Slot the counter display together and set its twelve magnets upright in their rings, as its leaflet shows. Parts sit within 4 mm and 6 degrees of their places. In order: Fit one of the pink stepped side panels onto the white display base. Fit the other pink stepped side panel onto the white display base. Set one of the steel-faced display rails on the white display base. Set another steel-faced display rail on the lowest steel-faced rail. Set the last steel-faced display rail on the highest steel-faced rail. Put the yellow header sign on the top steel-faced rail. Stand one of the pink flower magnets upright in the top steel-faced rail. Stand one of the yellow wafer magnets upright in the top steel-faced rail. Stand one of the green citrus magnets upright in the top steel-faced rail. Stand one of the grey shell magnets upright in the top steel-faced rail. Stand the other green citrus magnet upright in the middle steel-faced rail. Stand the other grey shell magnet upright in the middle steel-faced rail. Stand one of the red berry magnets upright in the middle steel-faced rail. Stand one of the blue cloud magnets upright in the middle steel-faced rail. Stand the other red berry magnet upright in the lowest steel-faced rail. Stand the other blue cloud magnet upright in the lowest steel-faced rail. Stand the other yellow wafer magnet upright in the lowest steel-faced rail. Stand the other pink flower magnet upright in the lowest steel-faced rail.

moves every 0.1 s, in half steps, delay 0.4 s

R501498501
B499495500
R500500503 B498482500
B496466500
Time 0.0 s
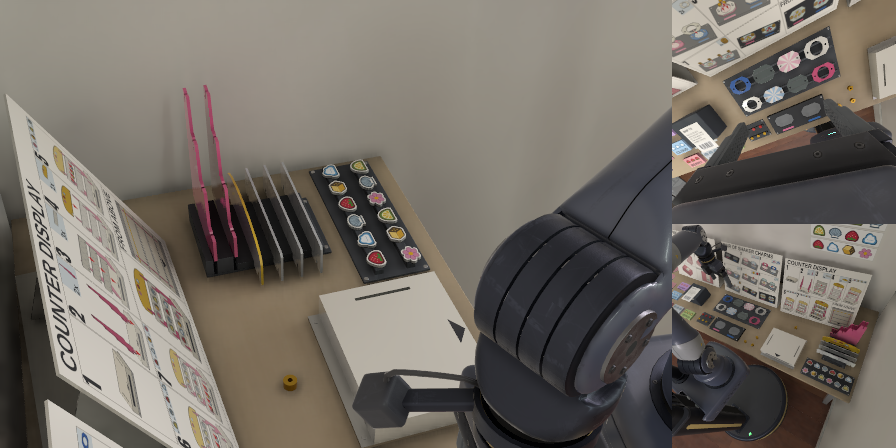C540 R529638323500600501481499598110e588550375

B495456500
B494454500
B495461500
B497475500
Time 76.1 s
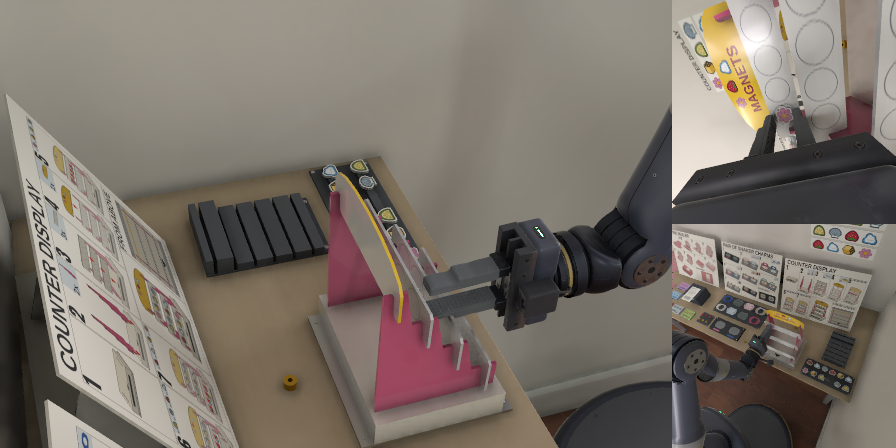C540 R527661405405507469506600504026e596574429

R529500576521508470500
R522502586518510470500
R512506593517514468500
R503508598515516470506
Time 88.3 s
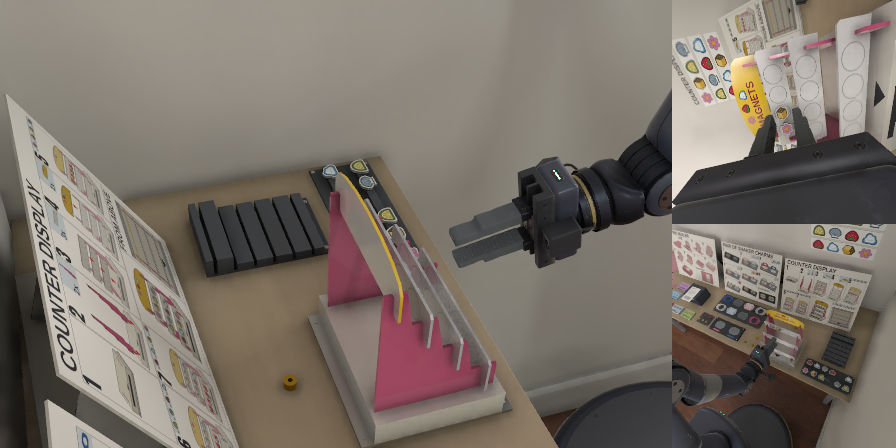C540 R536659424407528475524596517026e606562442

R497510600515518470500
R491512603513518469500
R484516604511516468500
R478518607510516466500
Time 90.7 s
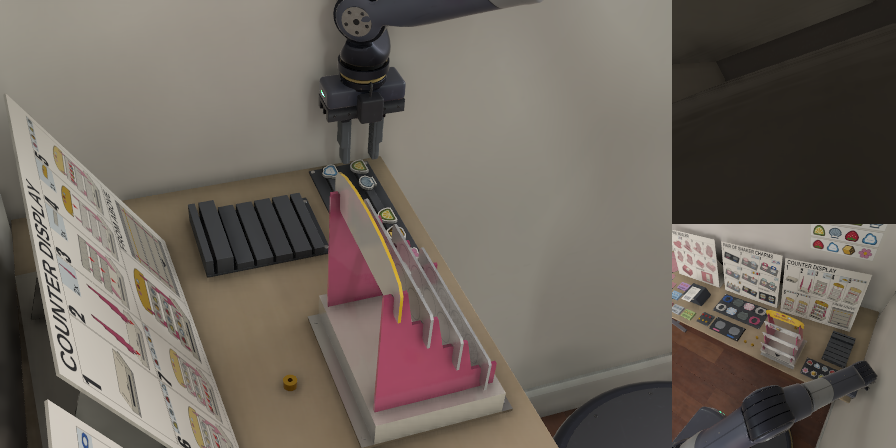C540 R513693508501600500595499531032e581593483

hold
R501496499
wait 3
R503512500500498500500
R503522500
R501524499500498500500
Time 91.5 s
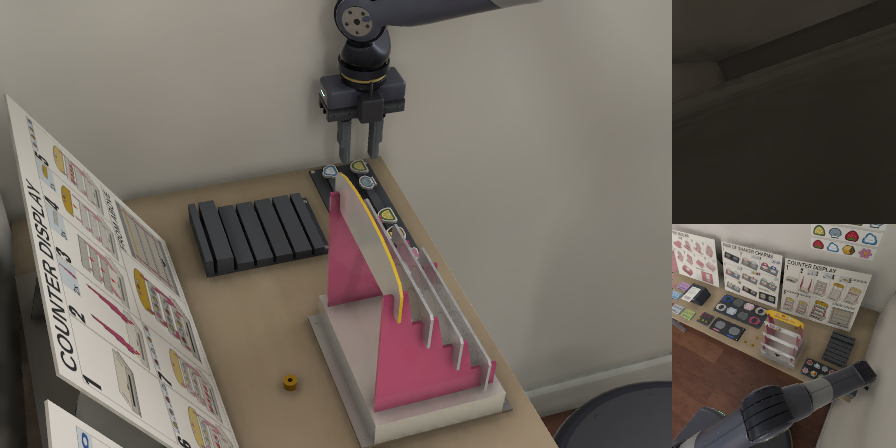C540 R513692508500600500595500531032e581593482

R501516499
R503508500
R503502500
hold
R501498499500500500486
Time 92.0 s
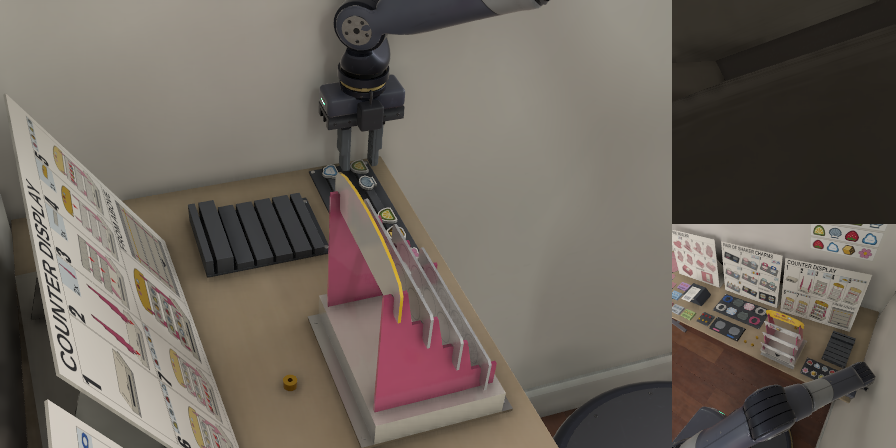C540 R513696508501600500595499532032e580595483

hold
hold
hold
hold
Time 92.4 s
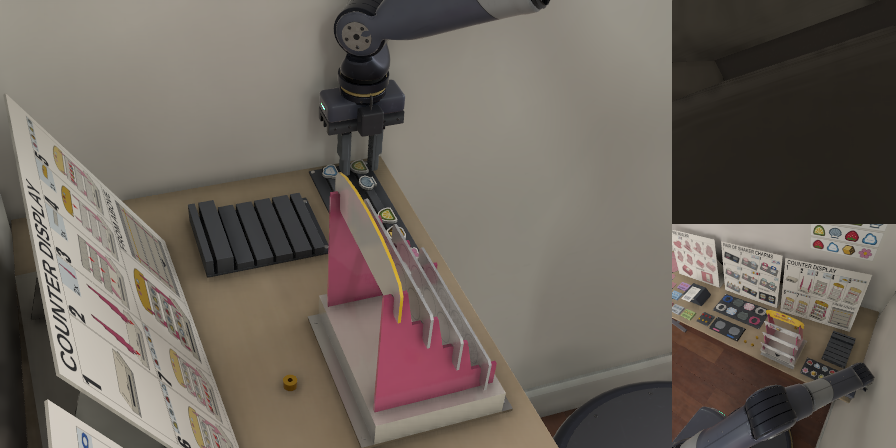C540 R513698508501600500595499532032e580595483

R503498500500500500495
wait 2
R500498500
hold
R503494500501500501500
R506476500503500503500
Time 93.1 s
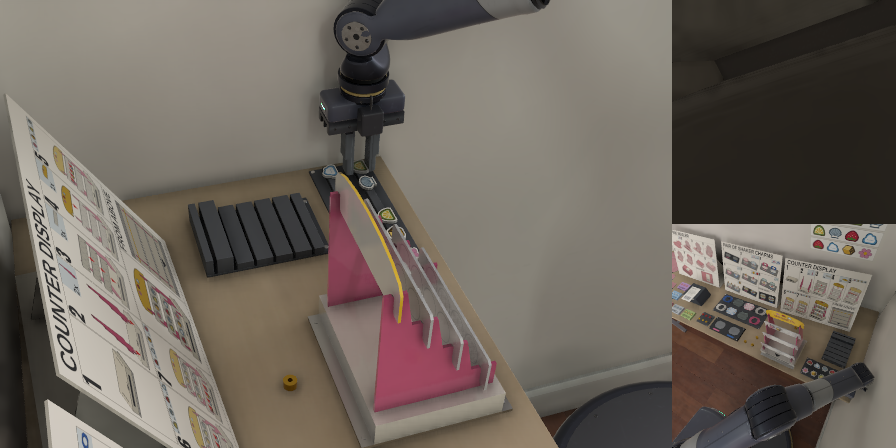C540 R513698508501600500595499532022e580595483

R507454499504502507500
R516440496506508516500
R527436491510512526500
R535438479511510533500
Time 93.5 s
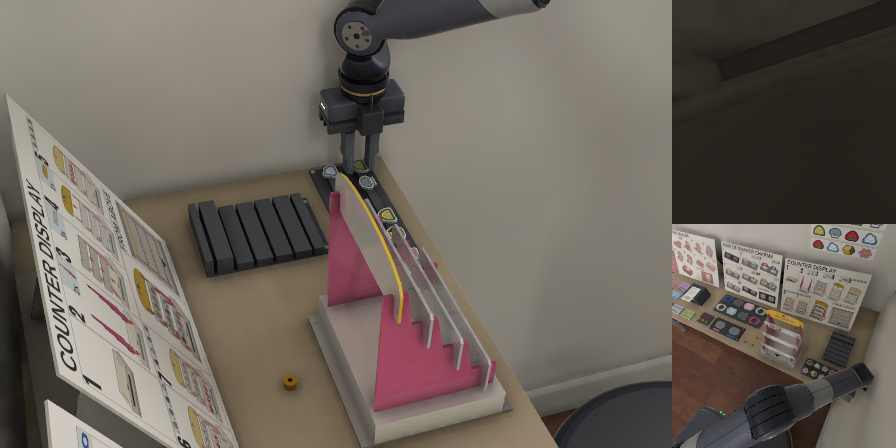C540 R513697508500600500595500532022e580595483

R538440465510508534500
R539446454510506534500
R541450444507504534500
R541454430504500537500
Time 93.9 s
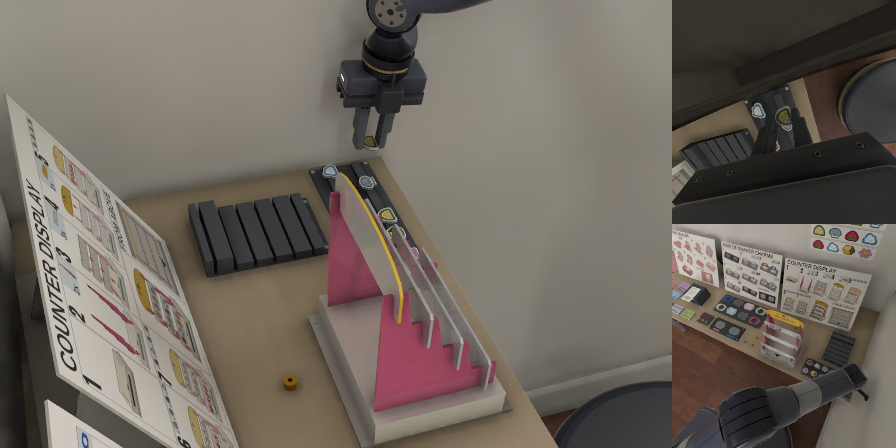C540 R516686507489599505596509527022e588582480

R540458422503498538500
R538462417501494537500
R535466411499492534500
R531470406496490534500
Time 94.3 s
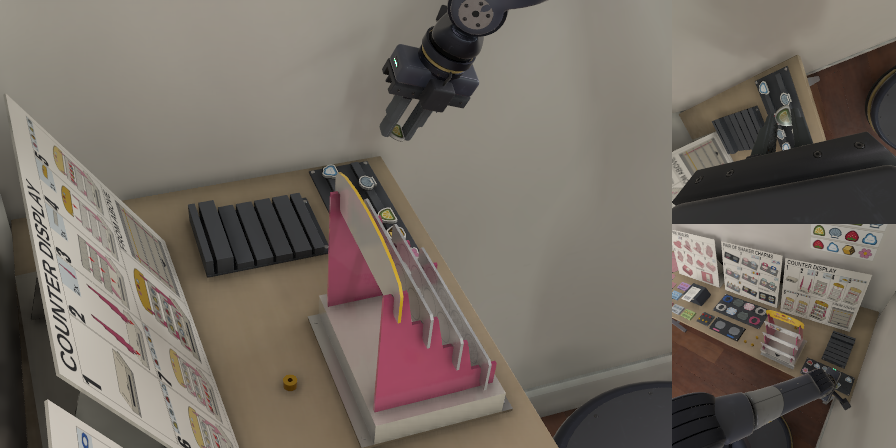C540 R525673496461591514590535524022e605564471

R525474406493488534500
R521478402490486534500
R517480400487484533500
R511484403486484532500
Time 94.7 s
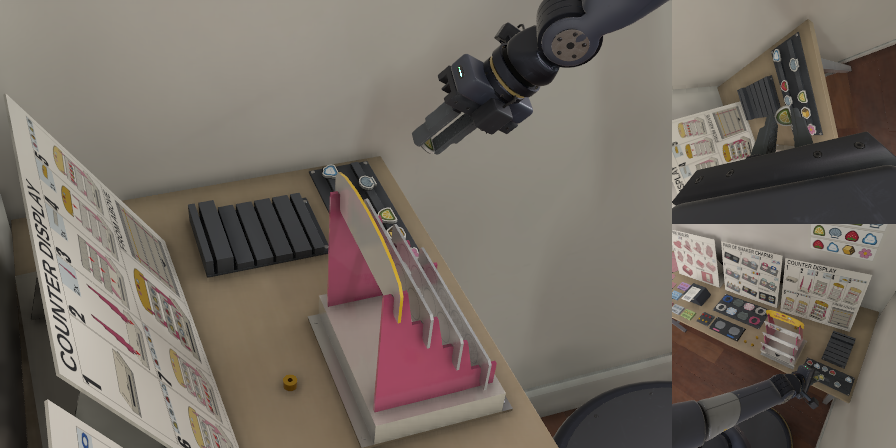C540 R533666477437577512576558528022e619555462

R504486407485482530500
R497490411482482530500
R490492415479484530500
R482496421478486529500
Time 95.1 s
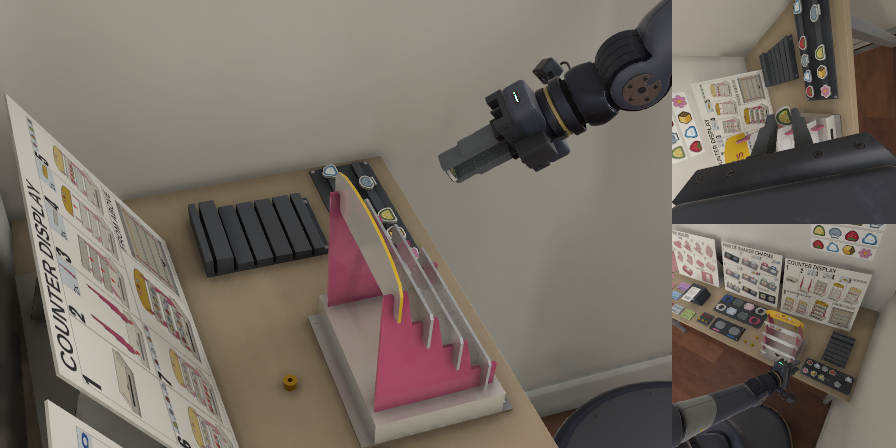C540 R538661457419559500556577530022e625552456

R476498430476486527500
R467500441476488527500
R461502449476490527500
R456504461480494526500
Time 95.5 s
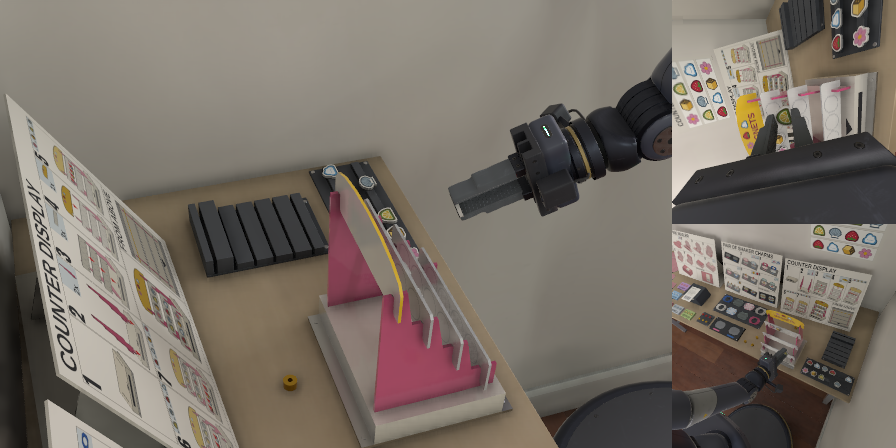C540 R536659438409539483534591524022e617555451

R459504473482496522500
R465504483488498514500
R472504490495498507500
R485502495
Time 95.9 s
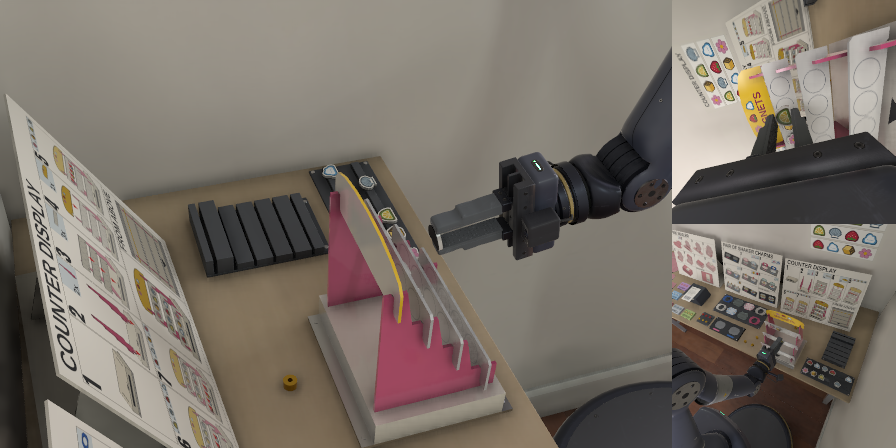C540 R529659425406516471514599509022e601565446

hold
R501498501
hold
hold
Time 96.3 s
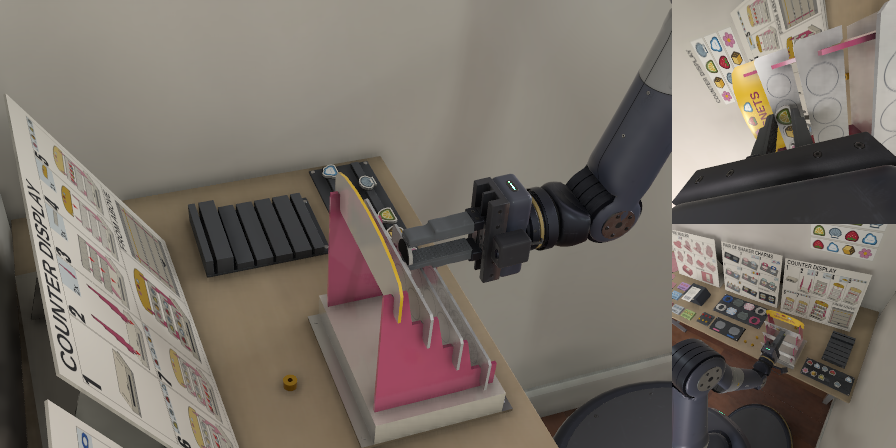C540 R521660422405505469505600502022e592574443

hold
hold
R500500503
hold
R501498501
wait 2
R499500501
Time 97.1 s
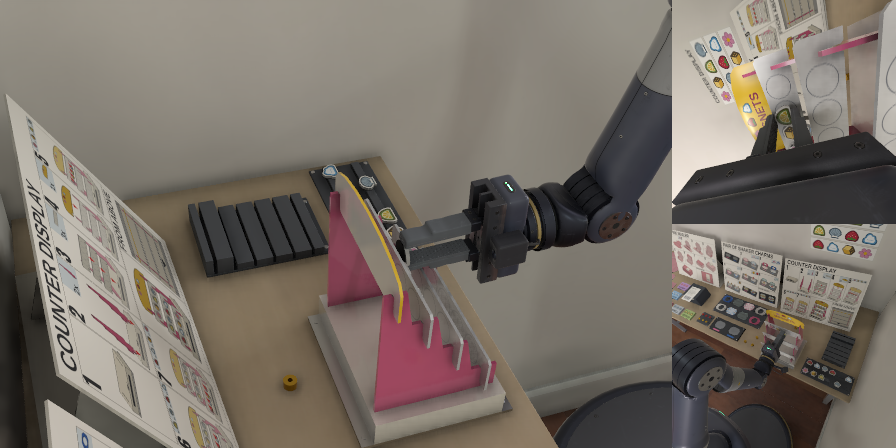C540 R521660422405506469505600503022e591574443

R494500500
R494500500
R494500500500500500510
R497500500500500500504
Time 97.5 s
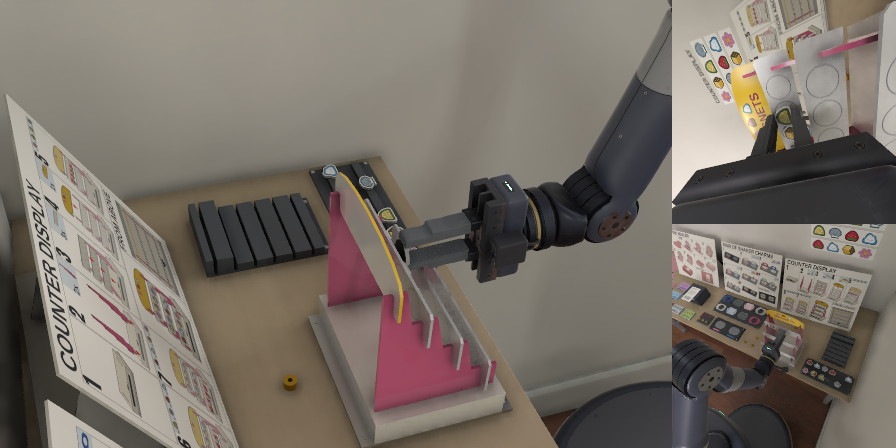C540 R521660422405506469505600503022e591574443

hold
R500500500
R499498501
R497498500
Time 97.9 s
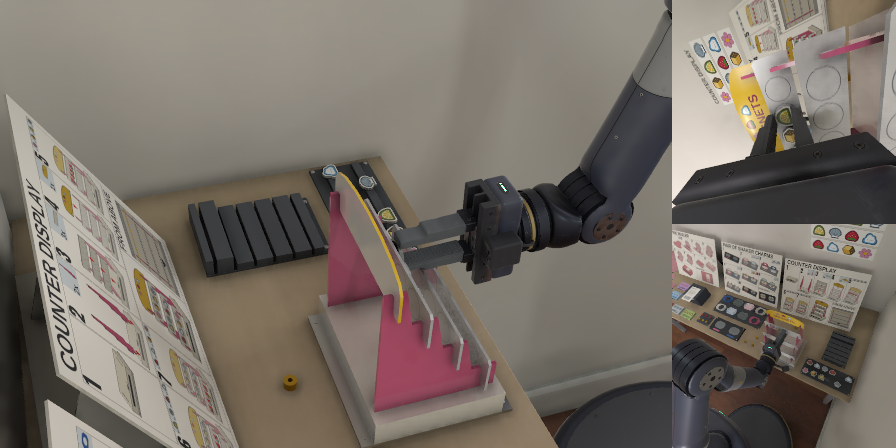C540 R519660422405506469505600503027e591575443

R497498500
R497500500
R497500500
hold
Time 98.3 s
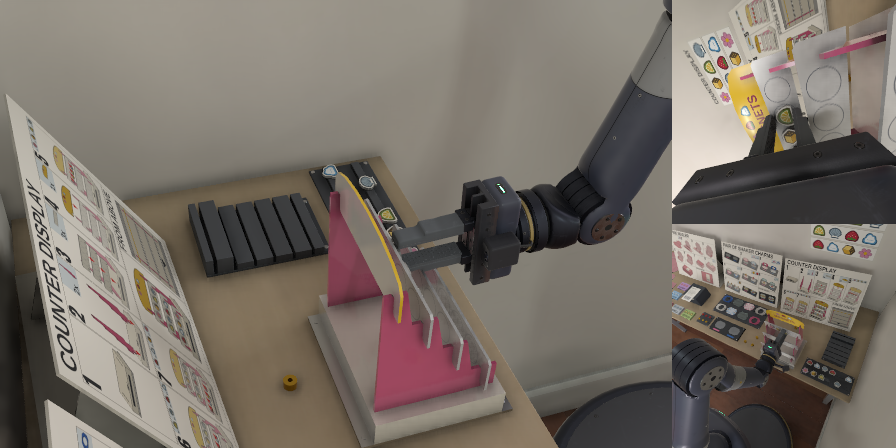C540 R519660422405506469505600503026e591575443

hold
hold
R504498502
R506500503
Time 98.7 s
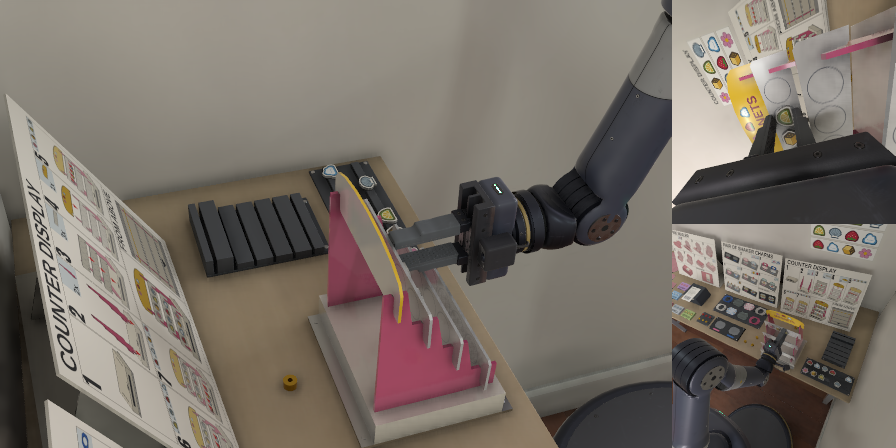C540 R518661421405506469505600503026e591575443

R510500505
R514498506
hold
R504498502
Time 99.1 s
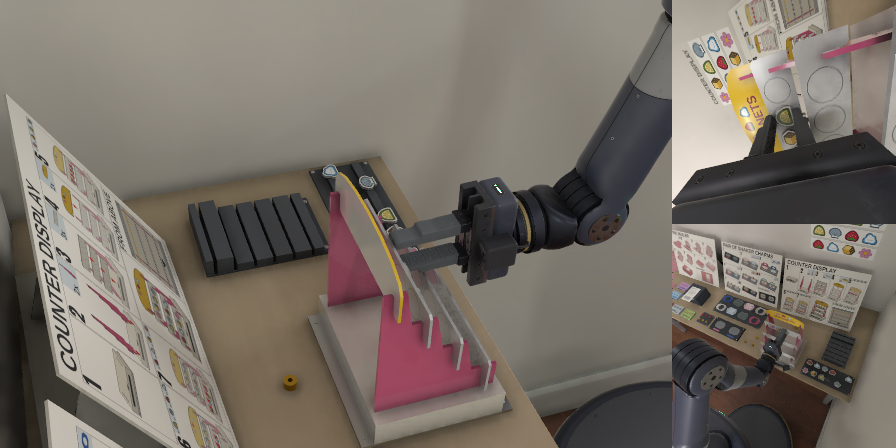C540 R518660421405506469505600503026e591575443

hold
hold
R524496508502502496500
R544494519507502490500
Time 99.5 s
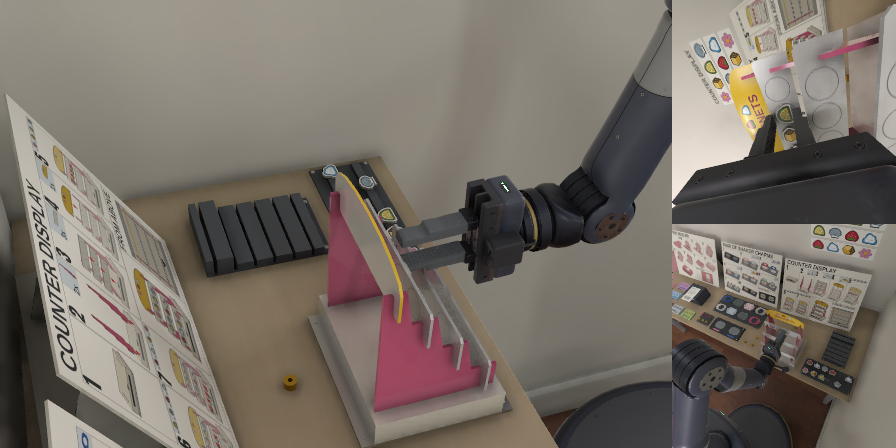C540 R520661422405506469505600503026e591575443

R554492529514504482500
R552492536517506474500
R551494543520508468500
R546498553521510467500
R537500561520510468500
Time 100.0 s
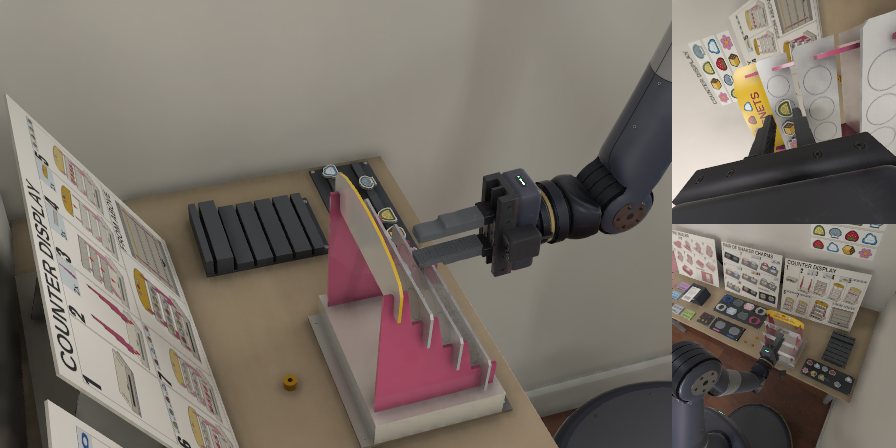C540 R526660424405512470510599507026e594572444

R528504564520512468500
R518508570520512468500
R510510570517512468506
R500514574514514465500
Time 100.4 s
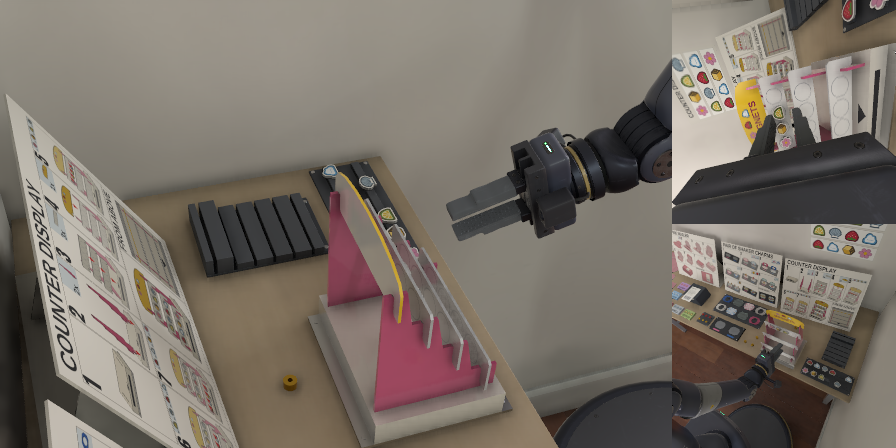C540 R536659434409537480533592519026e611559449

R493518572513514464500
R486522570510512464500
R479524568510512464500
R472528567507510464500
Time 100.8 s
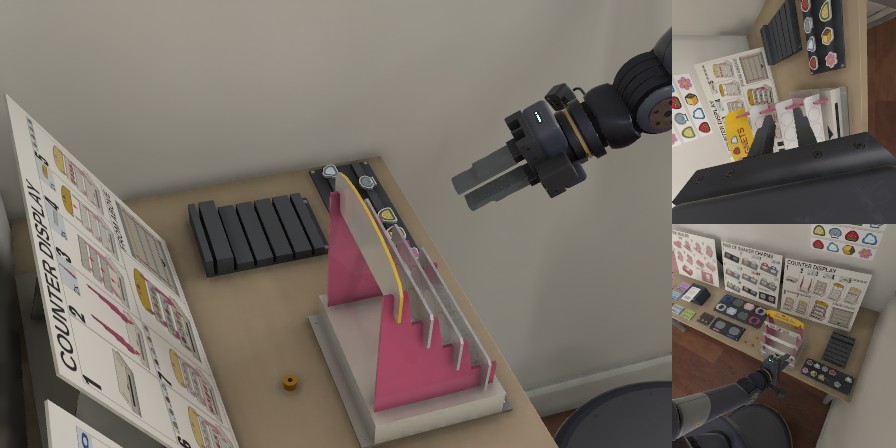C540 R540661449419559493555579527032e625552454

R468530562505508461500
R465534554502504460500
R461538549500502462500
R456542541499500463500
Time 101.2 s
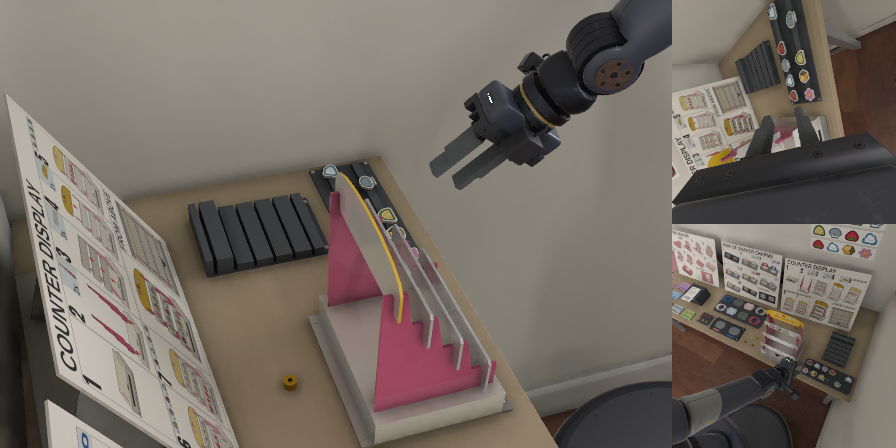C540 R536666463438578505576559526032e624553457

R452544533497498462500
R450548522497494462500
R449550512496492463500
R452550501494492467500
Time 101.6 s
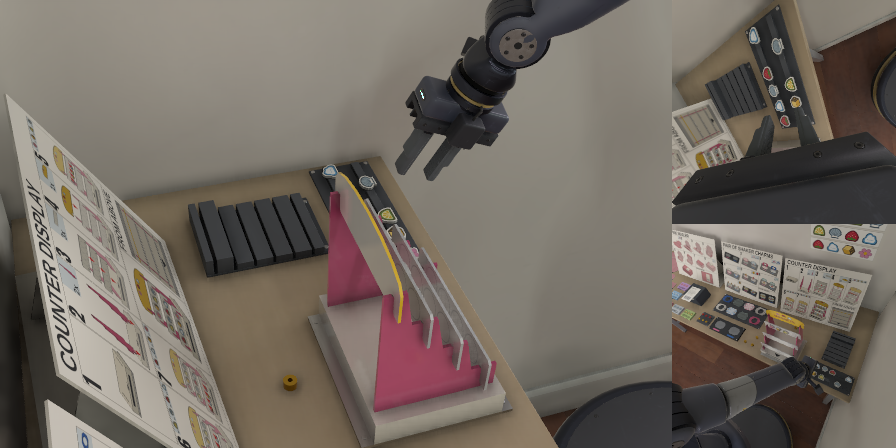C540 R528674475463593507591534524032e610559461

R459546494495492474500
R475538493496492484500
R489530497
R497516500
